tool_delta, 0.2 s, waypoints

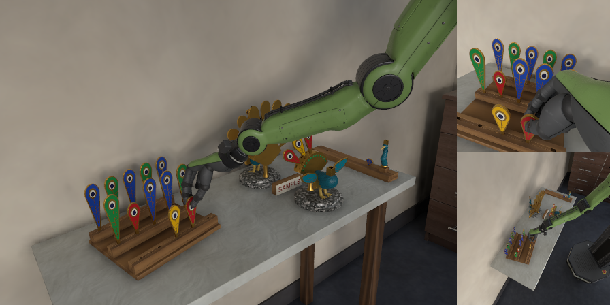R -116 427 774, -36 89 -27, -72 -8 69, 0, tips 15 39 124, 23 54 125, 6 54 126, -10 39 60. Base. Camera 1317, -2 37 93, 100 6 0

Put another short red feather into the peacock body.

R500500500500500500500t501512496i499495498m500494497r500499501 B500500500
